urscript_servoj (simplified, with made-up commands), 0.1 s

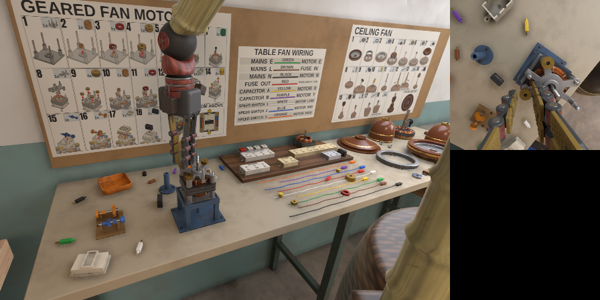R joints -51 21 31 84 0 45 -100, 409 475 175, -1 0 -100, -48 -87 0, 25. Torso joints 273. Camera -174 368 459, 91 -1 -41, 1 -100 4
servoj([-0.8951, 0.3653, 0.5353, 1.4577, 0.0057, 0.7816, -1.7447])
rq_move(208)
set_torso([0.273])

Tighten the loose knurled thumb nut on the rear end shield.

servoj([-0.8960, 0.3663, 0.5370, 1.4583, 0.0038, 0.7803, -2.0565])
rq_move(231)
